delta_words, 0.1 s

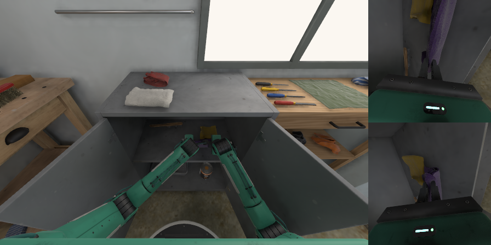R 182 637 502, 0 73 69, 0 69 -73, 9. L 28 632 502, 1 72 70, 0 70 -72, 10. Base. Head 0 42. Camera 1203, 0 67 74, 100 0 0

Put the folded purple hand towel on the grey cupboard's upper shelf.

R right 2 down 1 away 1 tipaway 0 close 2 L left 2 down 1 away 1 tipaway 0 close 2 E500500
